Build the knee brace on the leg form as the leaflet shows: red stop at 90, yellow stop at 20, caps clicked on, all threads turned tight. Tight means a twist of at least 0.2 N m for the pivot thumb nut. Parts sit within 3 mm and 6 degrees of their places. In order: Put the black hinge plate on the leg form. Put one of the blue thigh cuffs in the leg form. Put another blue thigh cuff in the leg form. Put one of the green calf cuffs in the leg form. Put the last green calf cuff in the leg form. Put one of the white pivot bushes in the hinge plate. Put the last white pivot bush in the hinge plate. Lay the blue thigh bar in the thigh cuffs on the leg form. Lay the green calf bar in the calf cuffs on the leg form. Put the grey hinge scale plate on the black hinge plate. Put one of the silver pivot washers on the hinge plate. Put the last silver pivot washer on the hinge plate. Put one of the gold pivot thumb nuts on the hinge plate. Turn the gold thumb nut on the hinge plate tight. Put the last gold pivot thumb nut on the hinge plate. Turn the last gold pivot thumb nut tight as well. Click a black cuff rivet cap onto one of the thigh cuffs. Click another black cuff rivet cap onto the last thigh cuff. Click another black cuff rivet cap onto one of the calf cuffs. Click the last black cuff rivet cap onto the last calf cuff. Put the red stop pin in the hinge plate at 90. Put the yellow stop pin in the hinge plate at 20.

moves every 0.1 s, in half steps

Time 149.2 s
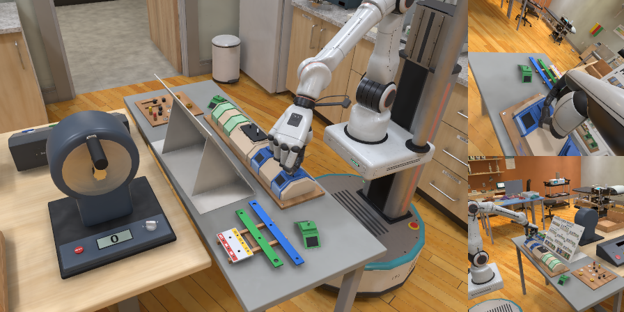C536 R551688487502600498448499415000t525555654i526577656m510564589r486561580l469559572e633583584

R502498501
R502494501
R500490503i501494497
R499488502t500503499i501496498
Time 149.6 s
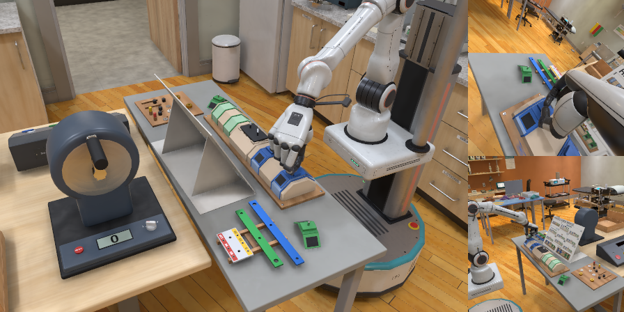C536 R551687487502600498448499415000t525555655i526576656m510564589r486561580l469559572e633583584

R499490502i500497498m500499501r499499500l501500501
Rm500499502r499499501l501499501
Ri501497498m500499502r500499502l501499502
Rt501503499m500500502
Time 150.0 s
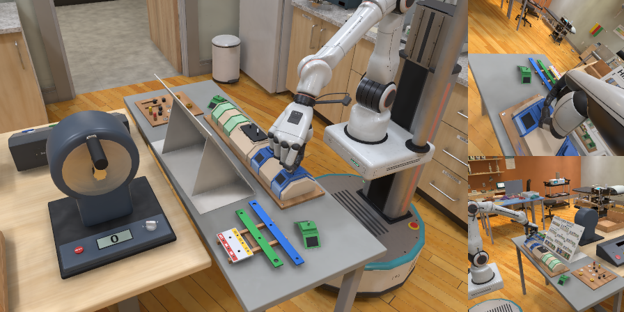C536 R551686487502600498448499415000t524554655i526577656m510563591r486560581l469558574e633583584

hold
hold
R503504502497500500500
R503508502496500499500
